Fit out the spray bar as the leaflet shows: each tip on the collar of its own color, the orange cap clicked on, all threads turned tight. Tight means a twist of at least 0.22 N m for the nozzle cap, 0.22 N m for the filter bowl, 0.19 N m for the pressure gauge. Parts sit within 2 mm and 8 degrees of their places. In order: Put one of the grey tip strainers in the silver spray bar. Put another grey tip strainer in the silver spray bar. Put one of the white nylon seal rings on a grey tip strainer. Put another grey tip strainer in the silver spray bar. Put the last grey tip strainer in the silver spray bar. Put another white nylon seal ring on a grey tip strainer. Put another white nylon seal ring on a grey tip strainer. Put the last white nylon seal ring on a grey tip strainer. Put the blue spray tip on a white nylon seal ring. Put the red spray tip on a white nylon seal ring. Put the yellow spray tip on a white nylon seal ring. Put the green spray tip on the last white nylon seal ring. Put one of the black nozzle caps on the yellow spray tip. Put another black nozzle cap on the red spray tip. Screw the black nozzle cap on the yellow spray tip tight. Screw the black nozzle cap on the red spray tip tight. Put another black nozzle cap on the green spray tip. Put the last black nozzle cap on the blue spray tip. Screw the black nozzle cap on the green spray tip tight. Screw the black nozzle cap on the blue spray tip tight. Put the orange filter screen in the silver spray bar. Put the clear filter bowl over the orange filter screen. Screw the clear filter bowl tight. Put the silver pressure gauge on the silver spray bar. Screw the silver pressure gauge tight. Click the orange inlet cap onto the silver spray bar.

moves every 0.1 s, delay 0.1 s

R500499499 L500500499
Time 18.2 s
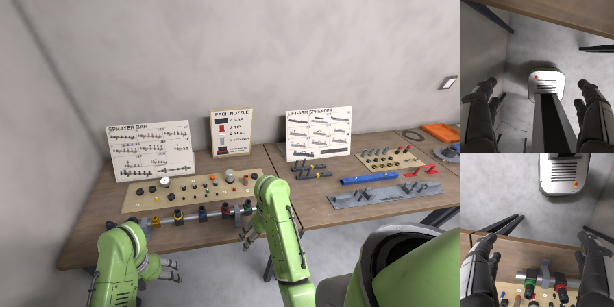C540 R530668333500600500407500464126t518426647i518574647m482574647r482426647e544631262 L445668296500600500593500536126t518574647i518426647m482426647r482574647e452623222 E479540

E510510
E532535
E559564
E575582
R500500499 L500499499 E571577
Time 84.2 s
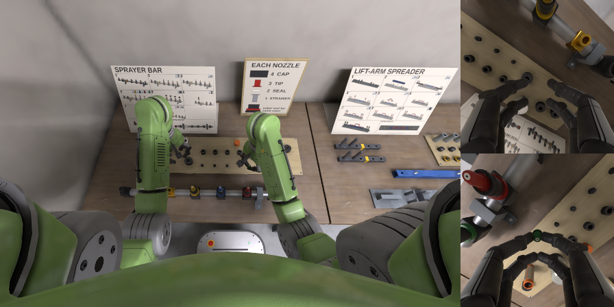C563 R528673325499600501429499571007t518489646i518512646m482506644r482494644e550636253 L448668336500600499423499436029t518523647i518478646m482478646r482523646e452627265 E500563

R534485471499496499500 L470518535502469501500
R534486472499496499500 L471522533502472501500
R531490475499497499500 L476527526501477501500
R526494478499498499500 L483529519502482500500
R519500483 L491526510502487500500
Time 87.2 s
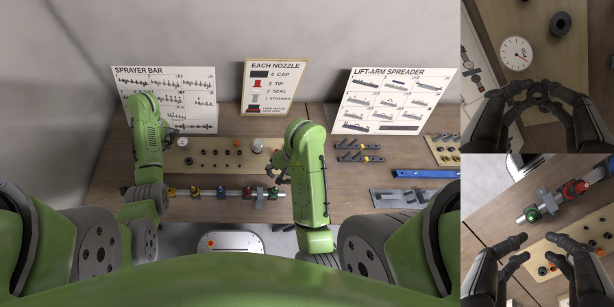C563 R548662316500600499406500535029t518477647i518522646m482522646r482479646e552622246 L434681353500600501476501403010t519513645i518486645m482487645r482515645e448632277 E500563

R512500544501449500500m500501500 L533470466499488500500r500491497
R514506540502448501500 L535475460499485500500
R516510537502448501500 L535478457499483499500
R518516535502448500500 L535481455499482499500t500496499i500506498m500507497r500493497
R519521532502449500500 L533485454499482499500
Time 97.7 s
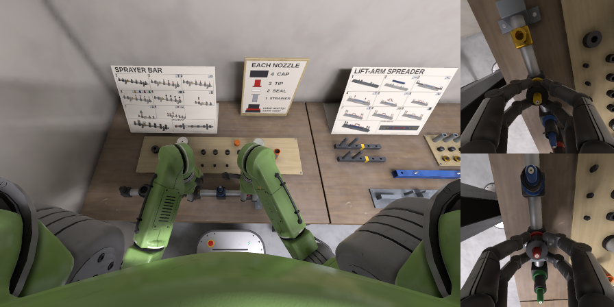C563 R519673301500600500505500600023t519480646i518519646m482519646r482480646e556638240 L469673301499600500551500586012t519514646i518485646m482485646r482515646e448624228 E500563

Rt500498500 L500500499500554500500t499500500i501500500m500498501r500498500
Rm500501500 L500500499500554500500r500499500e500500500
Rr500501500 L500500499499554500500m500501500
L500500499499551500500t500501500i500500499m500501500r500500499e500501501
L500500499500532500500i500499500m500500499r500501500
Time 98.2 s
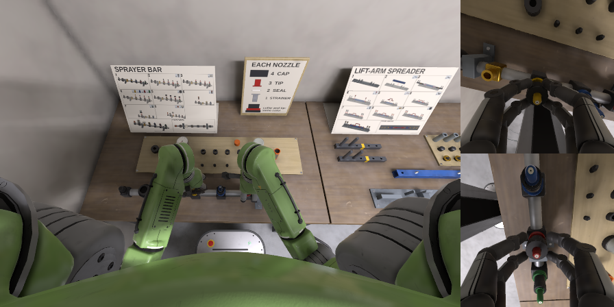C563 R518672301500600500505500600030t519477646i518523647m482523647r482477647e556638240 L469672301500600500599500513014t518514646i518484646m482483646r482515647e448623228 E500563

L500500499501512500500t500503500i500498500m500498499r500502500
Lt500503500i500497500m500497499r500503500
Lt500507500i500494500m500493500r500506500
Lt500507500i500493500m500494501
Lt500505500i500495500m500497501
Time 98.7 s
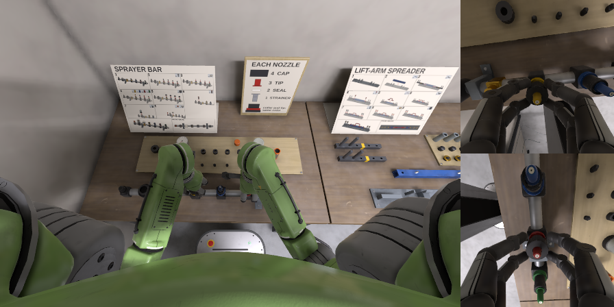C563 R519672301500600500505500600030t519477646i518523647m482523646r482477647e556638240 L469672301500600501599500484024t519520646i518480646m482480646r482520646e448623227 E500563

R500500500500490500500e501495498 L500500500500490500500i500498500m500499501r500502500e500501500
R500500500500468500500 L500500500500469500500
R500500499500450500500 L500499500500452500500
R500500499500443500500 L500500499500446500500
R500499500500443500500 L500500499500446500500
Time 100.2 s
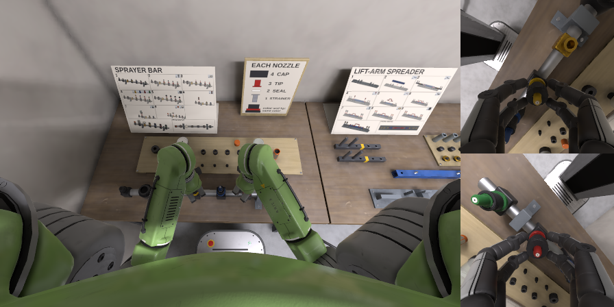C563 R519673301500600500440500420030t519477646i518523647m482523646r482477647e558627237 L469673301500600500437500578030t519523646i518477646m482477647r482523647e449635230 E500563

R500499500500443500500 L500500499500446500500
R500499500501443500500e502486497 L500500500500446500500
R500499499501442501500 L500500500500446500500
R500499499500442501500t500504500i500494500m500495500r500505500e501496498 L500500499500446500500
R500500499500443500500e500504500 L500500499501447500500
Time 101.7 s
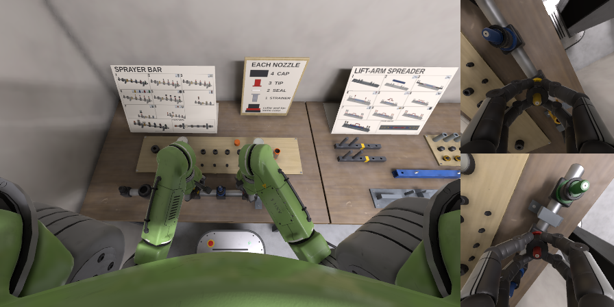C563 R519672300500600500541500409009t519487645i518512645m482514645r482487646e558624236 L469673301500600500438500421008t519512645i518487646m482487646r482514645e449637232 E500563

R500499500500558500500t500504499i500491497m500491497r500509497 L500499499500554500500t499487494i500521490m500520491r500480491
R500499500500557500500t500503499i500492497m500492497r500508497 L500499499500554500500t499486493i500523488m500521489r500478489
R500499500500557499500i500493497m500493497r500507497 L500499499500554500500
R500500500499557500500t499502499i500494498m500494498r500506498 L500499499500554500500i500522489m500520490r500479490
R500500500500558500500t499501499i500495498m500495498r500505498 L500499499500554501500t499487494i500521490m500519491r500480491
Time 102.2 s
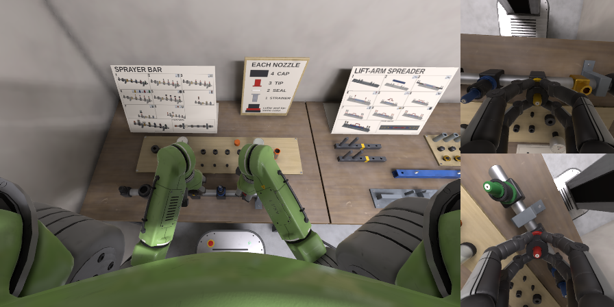C563 R519672300500600500432500426011t519486645i518513646m482514646r482486646e558631237 L469673301500600500402500519007t519511645i518488645m482488645r482513645e449633230 E500563

R500499500500558500500 L500498499500554501500
R500500500500557500500t500502499m500494498 L500498499500554500500
R500500500500557500500t500505499i500491497m500491497r500509497 L500499499500554500500i500520490
R500499500500558500500t500507497i500489495m500488495r500512495 L500499500500554500500t499487494m501518492r501480491
R500500500499558500500i500488495 L500499500500554500500
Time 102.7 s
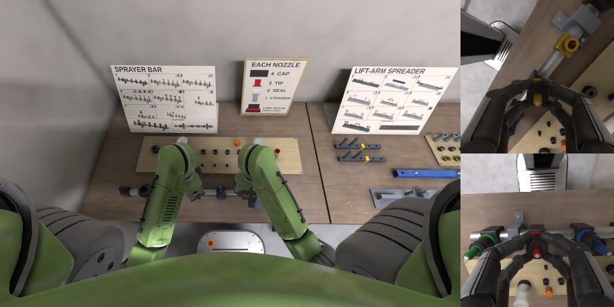C563 R519672301500600500403500523011t519486645i518513646m482514646r482486646e557636239 L469673301499600500463500593007t519511645i518488645m482488645r482513645e449628229 E500563

R500500500499557500500t499505498i500490496m500490496r500510496 L500498499500554500500t499488494m501517492r501481491
R500499500500557500500t499504499i500492497m500492497r500509497 L500499499500554500500e499486496
R500499499500557500500t499503499i500493497m500493498r500508497 L500499499500554500500i501519491m501517492r501482492
R500500499500557500500t500499500i500499499m500499499r500502499 L500498499500554500500e500496499
R500500499500547500500t500493501i500507501m500506501r500494501 L500498499500554500500e500502500
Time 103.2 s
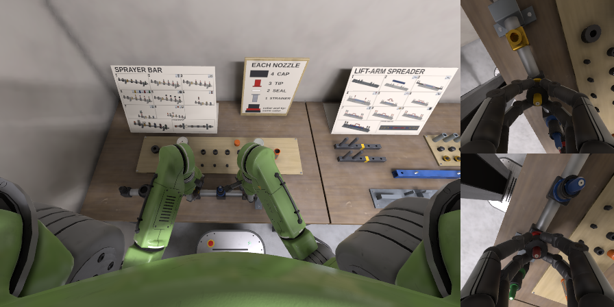C563 R519673300500600500473500596010t519486645i518513646m482514645r482486646e556638240 L469674301500600500558500582007t519511645i518488645m482487645r482513645e448624228 E500563

R500499499500525500500t500492501i500510501m500509501r500492501 L500499499500554500500
Rt499492501i500511501m500509501r500491501 L500499499500550500500t499492497i500514494m500512495r500487495e500501500
R500500499i500507501 L500498499500539500500t499491496i500516493m500514494r500486494
Rt500499500i500502500m500502500r500498500 L501498500500531500500t498490496i500518492m500515493r500483493
L501499500500528500500t498489495i500520491m500515492r500482492
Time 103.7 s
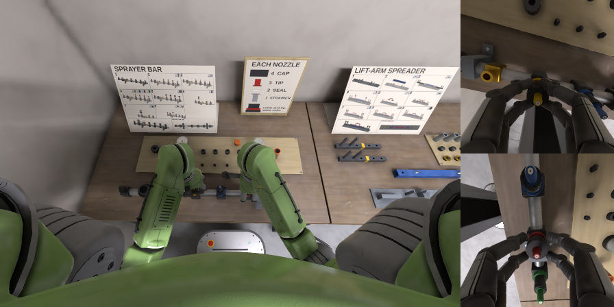C563 R519672301500600500505500600031t518476647i518523647m482523646r482476647e556637240 L469673301499600500599501511006t521509645i518487646m482490645r482514645e449623228 E500563

L501499499500523500500t497493497i500518492m500513494r500484493e500500499
L501498499501513500500t497496498i500514494m500509496r500487495
Lt496499499i500511495m500505497r500490496
L502498500500501500500t496500499i500509496m500503498r500492497
Lt496501500i500507497m500501499r500494498
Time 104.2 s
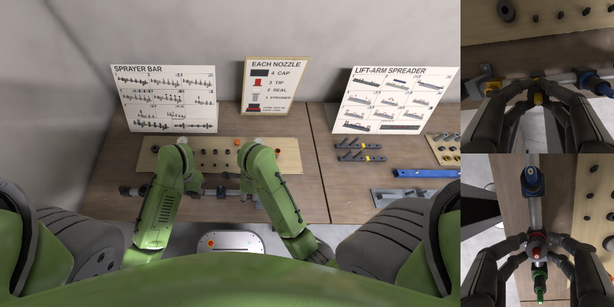C563 R519672301500600500505500600030t519477646i518523647m482523646r482477647e556637240 L469673301499600500599501485004t522507644i518487646m482491644r482514646e449623227 E500563

Lt497501500i500507498m500501499r500494498
Lt497499500i500509497m500504499r500491497
L501499499t497498499i500511496m500507498r500490496
R502500500 Lm500507497
Lt497499499i500510496m500505498r500491497
Lt497500499i500508496m500504498r500492497
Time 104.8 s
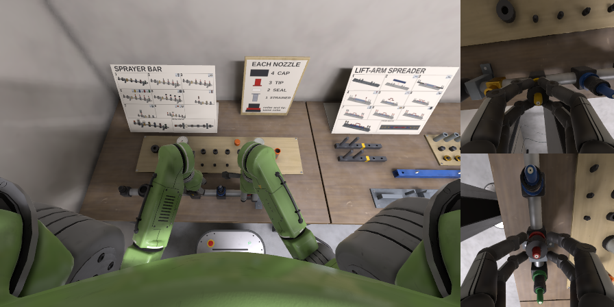C563 R519672301500600500505500600030t519477646i518523647m482523646r482477647e556637240 L469673301500600500599500485006t521509645i518487646m482490645r482515646e449623228 E500563

Lt497500500i500508497m500503499r500493498
Lr500493497
R501499499500498500500 Lt499498499m500504498
R501500499500479500500 Lt499499499i500503499m500502499r500497499
R501500499500457500500 Lt500501500i500500499m500499500r500501500
R501500499500445500500 Li500499500
R500499499500443501500 Lt499503500i500499500m500498500r500502500
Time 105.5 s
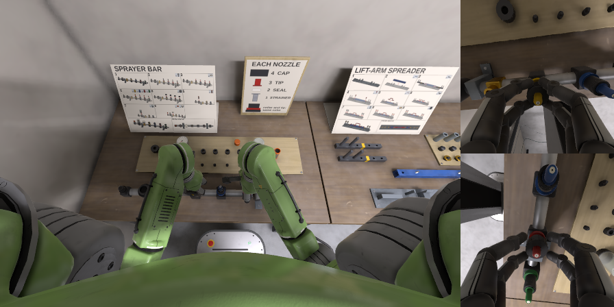C563 R519672301500600499464500593030t519477646i518523647m482523646r482477647e557635239 L469673301500600500599500485008t522509645i518485646m482489645r482515646e449623228 E500563

R500500499500443501500 Lt499503500i500498500m500497500r500503500
R500500500500443500500 L501499500500499500500t499508500i500495499m500493500r500506500
R500500500501443500500 L500499500500483500500t498512501i500492500m500489501r500507500
R500500500501443500500 L500499500500465500500t498513502i500491501m500488502r500504501
R500500500500443500500 L500500499500455500500t498506502i500495501r500502501
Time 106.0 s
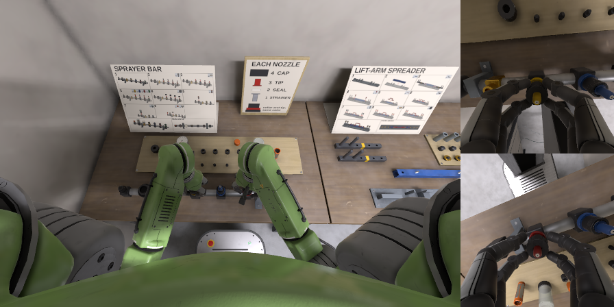C563 R519672301500600500401500514030t519477646i518523647m482523646r482477647e557631238 L469672301500600500600500502025t520520645i518479646m482481645r482522646e448624228 E500563

R500499500500443500500 L500500500500453500500t498500501i500501501m500500501r500499501
R501499499500443500500 L500500500500453500500t499491500i500509500m500509500r500495500
R501500499500442500500 L500500499500455500500t499490500i500511500m500511500
R500500499500443500500 L500500499500471500500t500495500i500506500m500505500r500495500
R500499500501443500500 L500500499500488500500i500505500m500504500r500495500
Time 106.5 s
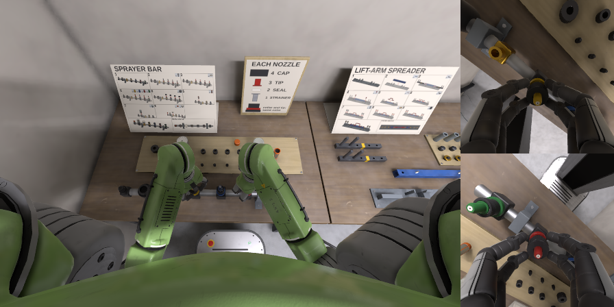C563 R519672301500600499440500420030t519477646i518523647m482523646r482477647e558626237 L469672301500600500566500575017t518516647i518484647m482484647r482519647e449628229 E500563

R500499500500443500500 Li500501500r500495500
R500500499500443500500 L500500500500503500500t500491497i500511496m500511496r500491496
R500500499500443501500e502487497 L500500500500518500500t500484494i500520491m500519491r500482492e500501501
R500500499500442501500t500502500i500498500m500498500r500503500 L500499499500536500500t500483492i500524488m500522489r500479489
R500499500501443500500t500507500i500492500m500493500r500505500e501496498 L500499499500545500500t500487494i500520490m500518491r500482491
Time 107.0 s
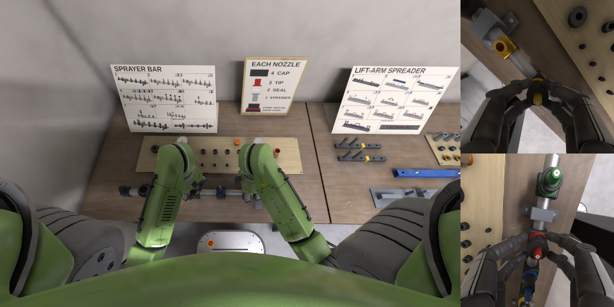C563 R519672301500600499530499405030t519477646i518523647m482523646r482477647e558622236 L469673301500600500570500571010t519513646i518487646m482488646r482515646e449629229 E500563

R500500500501446500500t500510500i500493500m500490500r500505500e501504499 L500499500500546500500t498490495i500518491m500515493r500484493e500496499
R500499500500464500500t500505500m500496500r500506500 L501498501501539500500t497491496i500519491
R501500500500486500500t500504500i500495500m500495500r500506500 L501498501500531500500r500485494
Rt500501500i500499500m500499500r500501500 L501497502500527500500t495495498i500518492m500507496r500487495
R501500500500503500500t500510496i500486494m500486494r500513494 L502497502500524500500t495499499i500514494m500502498r500492497
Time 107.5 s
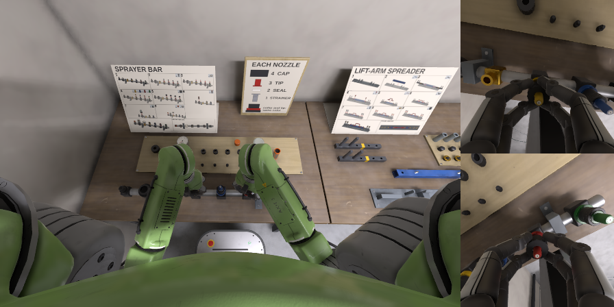C563 R519672301500600500587500451014t519485647i518516647m482516647r482484647e559621236 L469674300499600500600501503003t524506643i518487646m482497643r482511644e449626228 E500563

R501500500500521500500t500518491i500475487m500474487r500525487 L502497501501516500500t494502501i500510497m500498500r500496499
R501500500500543500500t500514494i500480491m500479491r500520491 Lt494504501i500508497m500495501r500498499e499489500
R501499500500555500500t499513494i500483492 Lt494506502i500507498m500492502r500500501
R501499500500558500500t499514494i500481492m500480491r500520491 L502496502500502500500t494507503i500505499m500491503r500501501
R501499500500558500500t499515493i500480490m500478489r500522490 Lt494508503i500505499m500490503r500502501
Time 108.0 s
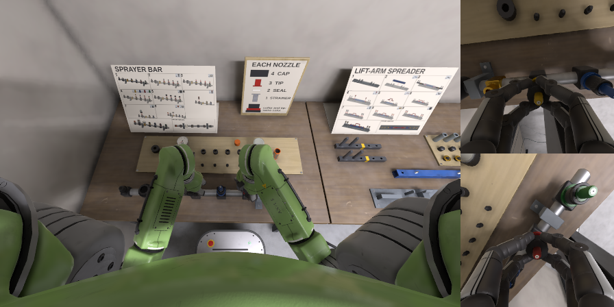C563 R519673301500600500541500409007t519488645i518512645m482513645r482486645e559625236 L469674300499600500599501486005t524505643i518484646m482499643r482512645e449624228 E500563

R501499500500557500500 Li500504499m500489503r500502500
R501499500500557500500t499514493m500479489r500520490 Li500504499r500503501
R501499500500558500500i500482491m500480490r500519491 Lt495508502i500503499m500489503
R501499500500558500500t499512494i500483492m500481491r500518492
R501499500500557500500 Lm500489503
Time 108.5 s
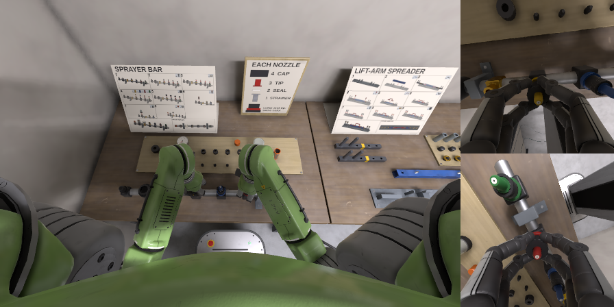C563 R519673301500600500449500414007t519489645i518512645m482513645r482487645e558630237 L469674300499600500599501486006t524507644i518484647m482497643r482515646e449624228 E500563

R501499501500557500500r500517492 Lr500501500
R501499501499557500500m500482491e498504502
R501499500500558500500e499500501
R501499500500558500500e500499500
R501499500500557500500e500500500 Lm500490503r500499500
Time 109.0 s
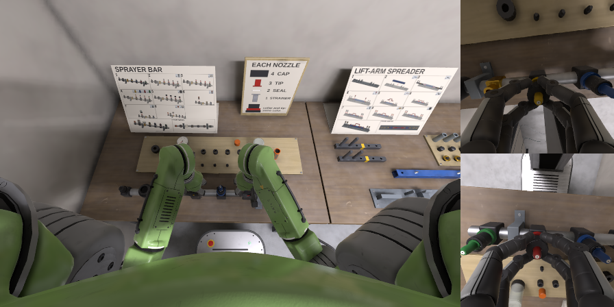C563 R519673301500600500401500513007t519489645i518512645m482513645r482487645e558633238 L469674300499600500599501486007t524507644i518484647m482497643r482516646e449624228 E500563

R501499500500558500500e500500500 Lt495506502i500504499m500491503
R501499500500557500500e500499500
R502499500500556501500e500500500
R502499500500547501500t499514494m500480491r500518492e500499499 Le499496499
R501499500500536500500t499515493i501482491m501479490 Lt495507502i500503499m500490503
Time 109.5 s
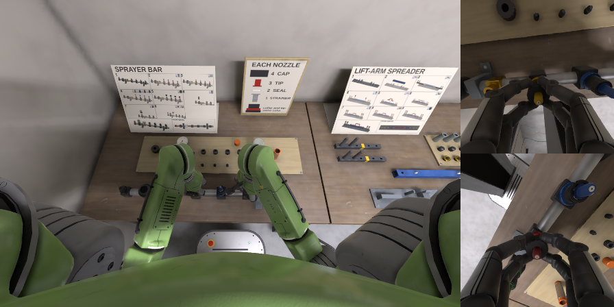C563 R519673301499600500460500592008t519488646i518512645m482513645r482487645e558633238 L469673300499600500599501486007t523507644i518484647m482496643r482515646e449624228 E500563

R501499500500531500500m501478489r501519491 Lr500501500
R502499500500529500500t499512494i500483491m500478490
R502499500500520500500t499511495i500485493m500479491r500518492
Ri500485493m500482492r500515493 Lt495506502i500504499m500491503r500499500
Rt499511495i500486493 Lm500492502r500498499
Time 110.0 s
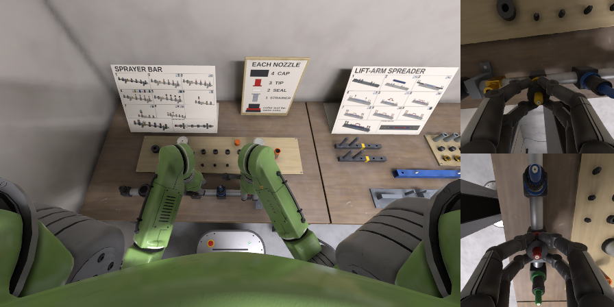C563 R519673301500600500504500600005t519489645i518510645m482513645r482488645e557634239 L469673300499600500599501486007t523507644i518484647m482496643r482516646e449624228 E500563

Rm500483493r500514494 Li500505498
Rt500509496i500489495m500486494r500511495 Lt497505501
Rt500503498i500496498m500495498r500504498 Lt497507502i500502499m500489503r500501500
Rt500499500i500501500m500501500r500499500 Lt497511503i500497500m500485504r500505501
Ri500501500m500501500r500499500 L502497501t497515503i500493500m500481504r500507501
Rt500499500i500501500m500501500r500499500 Lt497516503i500493500m500480504r500507501
Rt500499500i500502500m500502500r500498500 Lt498511501i500495500m500483502
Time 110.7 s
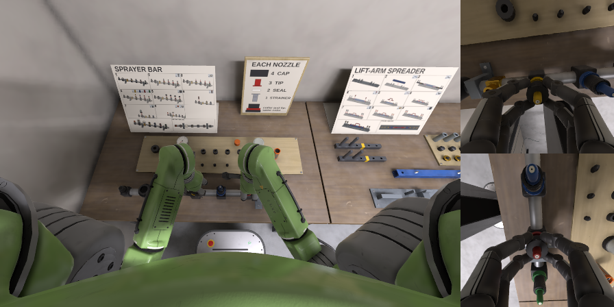C563 R519673301500600500504500600010t519486646i518512645m482516646r482486645e557634239 L469673301499600500599501485025t521521647i518479647m482482646r482521646e448624228 E500563

R501499500t500495500i500506500m500505500r500494500 Lt497503500i500498500m500494500
R501495500t499491500i500511501m500508500r500490501 L501495500m500499500
R501489499t499490500i500512501m500506500r500489501 L501490499
R501483499t499494501i500507501 L500484499t500499500
R500481499t500499501i500502501r500498501 L500480501500499500500m500501500
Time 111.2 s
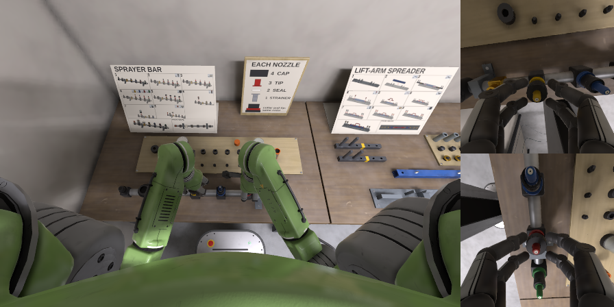C563 R519668301500600500505500600032t518476646i518524646m482523646r482476646e557632239 L469669301499600500599501484031t518524647i518477647m482476647r482523647e448622228 E500563

R499486499r500501500 L502479511500493500500
R499494500i500499500m500500501r500502500 L503482525500485500500
R493493502500495500500t500501500 L503481538500476500500
R485488506500488500500r500501500 L502479546500468500500
R474487512500478500500 L498479550500461500500
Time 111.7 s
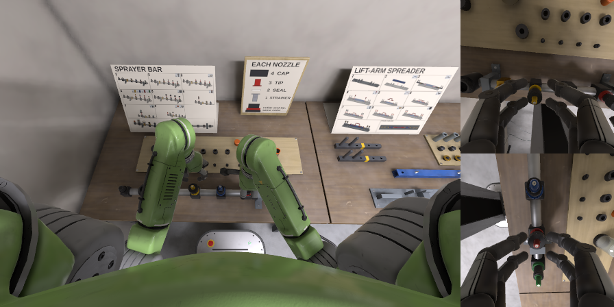C563 R517663301500600500500500600030t519477647i518523647m482523647r482476647e556629241 L470659313499600500599501511030t519523647i518477647m482477647r482523647e452620239 E500563

R465491518500470500500 L493480550501456500500
R460497522500463500500 L485483548501453500500
R459502523500458501500 L477486545501450500500
R461505523500456501500 L467492537502448500500
R464507522500455501500 L459497527502448500500
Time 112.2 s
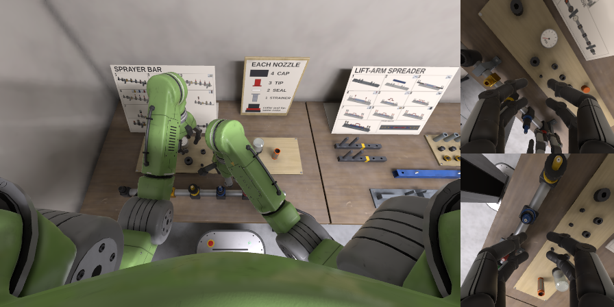C563 R496662313501600499434501575030t519477647i518523646m482523647r482477646e542624257 L460651340500600499548501588030t519523647i518477647m482477647r482523647e455615268 E500563

R465509521501454501500 L453502514501448500500
R466510520501454502500 L451505504501447500500
R467511520501454502500 L450507495501447501500
R468513521501454501500 L450507490501448501500
R468516522501453501500 L450508485500448501500
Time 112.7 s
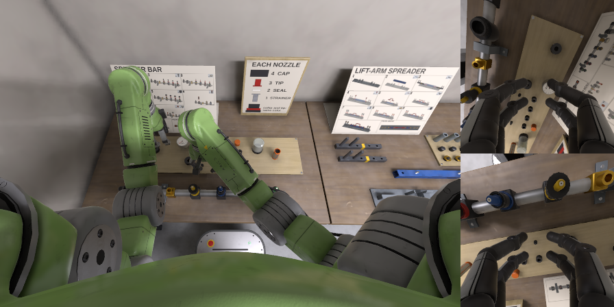C563 R479667323501600499400501509030t519477647i518523646m482523647r482477646e532622267 L437653343500600500462500593030t519523647i518477647m482477647r482523647e450618272 E500563

R467518523501454502500 L451509481500450501500
R468521523501456502500 L452509477500453501500
R469523522501459501500 L454508475500456501500
R473524518501466501500 L457507475500462500500
R479523514501474502500 L461506475500469500500
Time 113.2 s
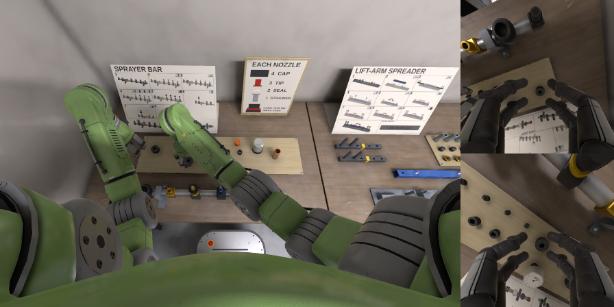C563 R461680336502600499428500431030t519477647i518523646m482523647r482477646e515616282 L409658331500600501403500524030t519523647i518477647m482477647r482523647e442624267 E500563

R488521509501482502500 L468504478500477501500
R495517504501489502500 L477502483500485501500
R499510501501494501500 L488500490499492501500
hold
R501499500501500501500
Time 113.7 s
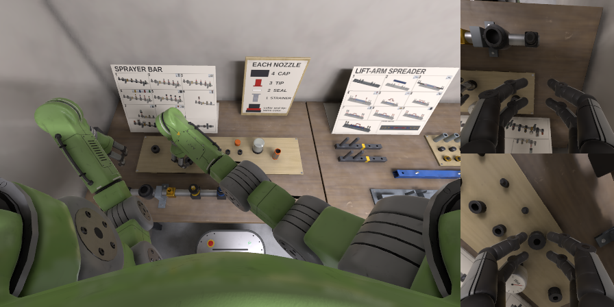C563 R457687338501600499443500418030t519477647i518523646m482523647r482477646e512615285 L398660324500600500400500499030t519523647i518477647m482477647r482523647e440625265 E500563

Re498482502 Le504482494
Le504482494
Le504482494
hold
hold
hold
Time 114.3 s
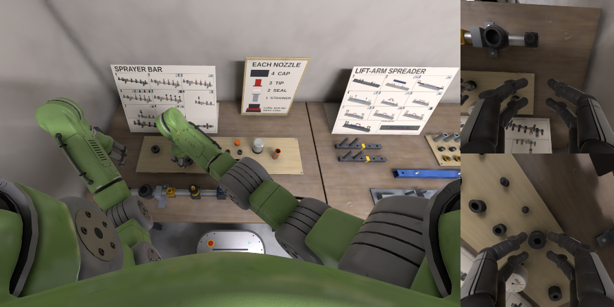C563 R457687339500600500442500418030t519477647i518523646m482523647r482477646e512611285 L398660324500600500400500499030t519523647i518477647m482477647r482523647e440625265 E500563

hold
L502499499
hold
hold
Le504482494
Le504482494
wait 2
R501506499
R500513499
R500514499
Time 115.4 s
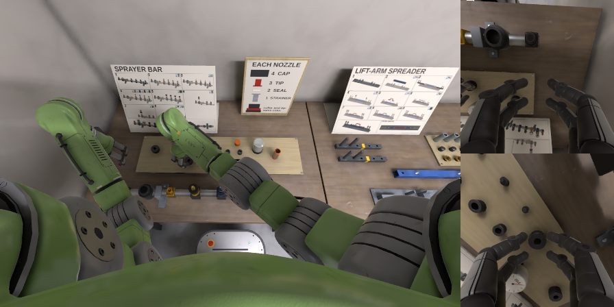C563 R457689339500600500442500418030t519477647i518523646m482523647r482477646e511611286 L398660324500600500400500499030t519523647i518477647m482477647r482523647e440625265 E500563

R501512499
R501508499
R501504499t500504500i500498500m500496500r500503500
Rt500506500i500495500m500494500r500505500
Rt500506500
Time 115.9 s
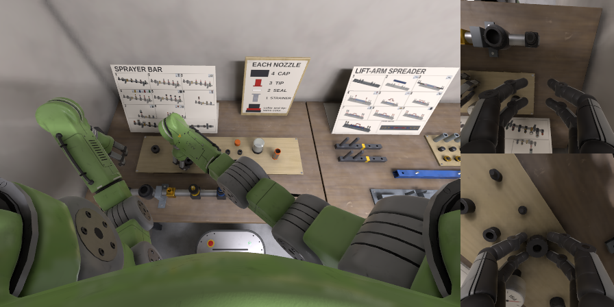C563 R457694339500600500442500418027t519479647i518522646m482522647r482478647e511612286 L398660324500600500400500499030t519523647i518477647m482477647r482523647e440625265 E500563

Rt500504500i500495500m500495500r500505500
Rt500503499i500497499m500496499r500503499 L502499500
Rt500509497i500488496m500487495r500512496 L505502505500497500500e500499503
Rt500511495i500485494m500484493r500515494 L509506512500494500500e501500506
R501495499t500510496i500487495m500486494r500513495 L515512520501488500500e501502508
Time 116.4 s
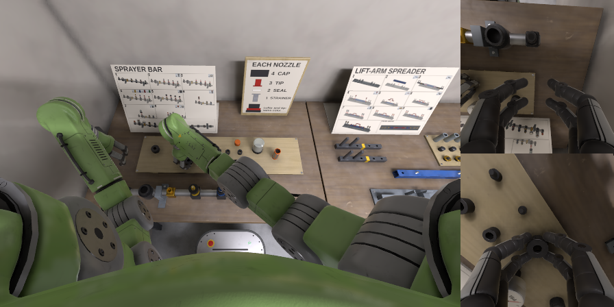C563 R457694339500600500442500418013t519486646i518515645m482514646r482485645e511612287 L399661326500600500400500496030t519523647i518477647m482477647r482523647e440625266 E500563

R503490499500499500500t499508497i500491497m500490497r500509497 L520517527501482500500e502506511
R511484496500494500500t499506498m500493498r500507498e501499499 L523521531501477500500e502510516
R522479492500487500500t499505498i500493498m500494499r500506498e519502487 L523524532501473500500e501509510
R534476487500479500500t499504499i500495499m500495499r500504499 L523525531501471500500
R544475484500471500500t499503499i500496499m500497499r500502499 L523526529501472500500
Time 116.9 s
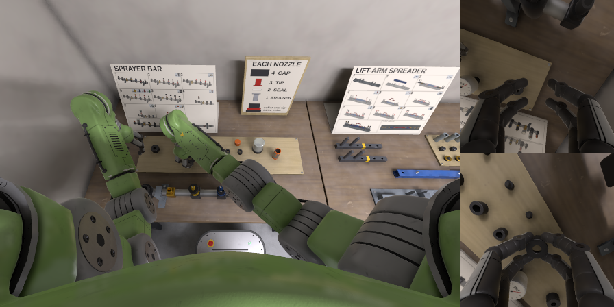C563 R463686337500600500454500411011t519487646i518514645m482512645r482487645e519613280 L409672341500600500409500458030t519523647i518477647m482477647r482523647e441628274 E500563

R549475482500465500500t499502500i500498499m500499500r500501500 L520525525501477500500
R550476481500460499500t499501500i500499499m500501500r500499500 L515523520502483500500
R550478481499457498500t499500500 L509519513502489501500e502508506
R550479481499454498500i501500500m500502500r500499500 L506515507501493500500e501507504
R550480480499452499500r500499500e529499473 L503508502501497500500e500503502
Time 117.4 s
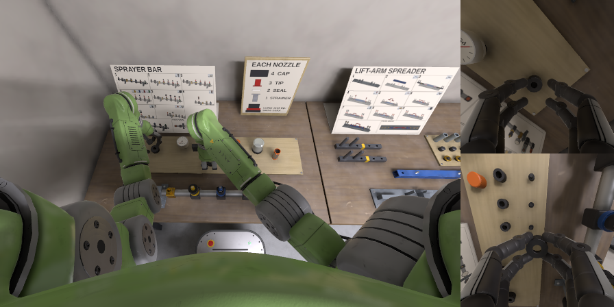C563 R488673328499600501521501402013t519486646i518515646m482514646r482486646e538612265 L416684352500600500428499431030t519523647i518477647m482477647r482523647e441631280 E500563

R550480480500451499500t499500500i500501501r500498501e527506472 Le500501500
R551482479500451498500i501500500r500499500e524510471 Le500500499
R551483478500452498500t499501499i500498499m500499500r500501500e521508471 Le500498500
R551485477499453499500m500497499e519504470
R551487477499455499500t500503499i500497499m500495499r500504499e516501469
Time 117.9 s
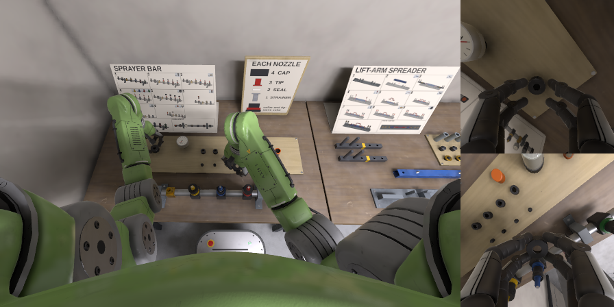C563 R514663318499600501589502455014t518486646i518516646m482516646r482484646e551615248 L417685353500600500429500430030t519523647i518477647m482477647r482523647e442631280 E500563

R551489475499457498500t500505498i500494498m500492497r500508497e512501468 Le500500500
R549491473500461498500t500506498i500492497m500490497r500510496e508501466 Le500498500
R545496472499467498500e504498465
R539502472499473499500t500504499i500494498m500492498r500507498e501495466
R526508475499481499500m500494498r500506498e500498472 Le500504501
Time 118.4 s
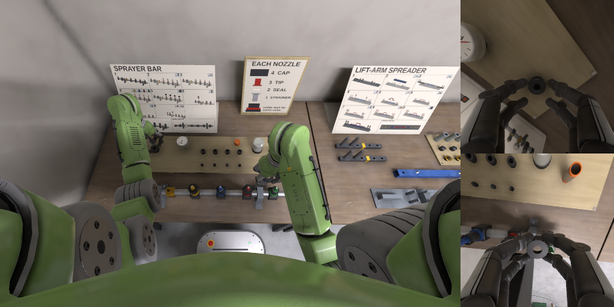C563 R539659305499600501597501523011t519487646i518514645m482514646r482485645e555615229 L417685353500600500429500430030t519523647i518477647m482477647r482523647e442631280 E500563

R514511481499488499500t499503499i500496499r500505498e500503480
R506508490t499502499i500497499m500496498r500504498e501504490
R502503496500498499500t499501500i501499500m500498499r501503499
Rt499500500r501502500
R500499499t500501499m500497499r501503499 L500499499
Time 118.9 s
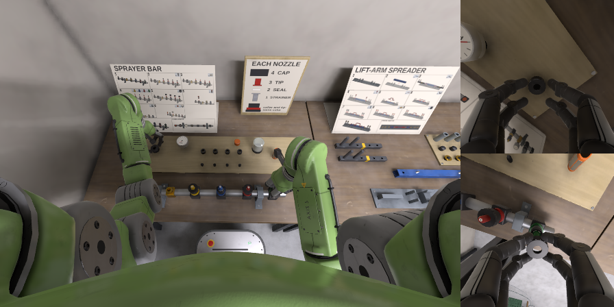C563 R545662298499600500593500538013t518486646i518515646m482515646r482485646e555616223 L417685353500600500429500430030t519523647i518477647m482477647r482523647e442632280 E500563

Rt500502499
hold
Rt500503499i500495498m500494498r500506498
Rt500504499i500494498m500492498r500507498
hold
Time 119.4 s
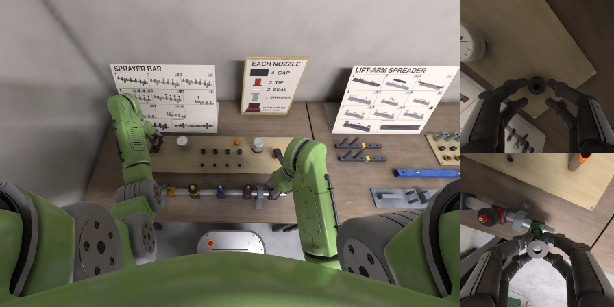C563 R545662298500600500593500537012t519486646i518515646m482515646r482485646e555616224 L417685353500600500429500430030t519523647i518477647m482477647r482523647e442632280 E500563

Rm500493498 L499500499
Rt499502499i500496499m500495498r500505498
Rt499501500i500498500m500497499r500504499 L500499499
Rt499500500i500499500m500498500r500502499
Ri501500500m500499500
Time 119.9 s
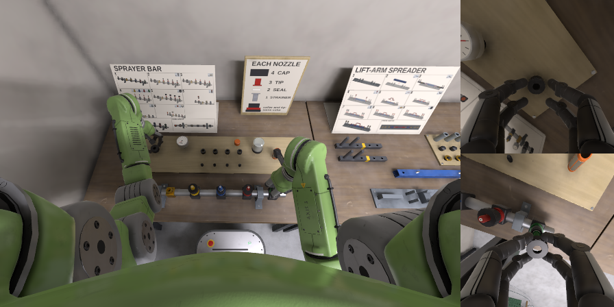C563 R545662298500600500593500537013t518486646i518515646m482515646r482485646e555616224 L417685353500600500429500430030t519523647i518477647m482477647r482523647e441631280 E500563

R500500500i500501500r500501500 L501503499
R498500503t501500500m500499499r501500500 L501511500
R497501505 L501515500
R498504504t500499500 L501515500
R499507502t499500500 L501511499
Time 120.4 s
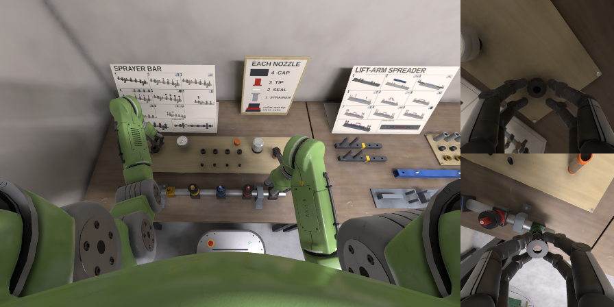C563 R544662300500600500593500537014t519486646i518516646m482516646r482484646e555617226 L417690353500600500429500430030t519523647i518477647m482477647r482523647e442632281 E500563

R500510499t499501499i500498499m500498499r500502499 L500506499
R500511498t500503499i500496499m500495499r500505499 L500503499t500495500i500505500m500505500r500495500
R501508499t500504499i500495498m500494498r500506498
R500507499t500506498i500493497m500492497r500508497 Lt500495500i500505500m500506500r500495500
R500507499t500505498 Lt500499500i500501500m500502500r500499500
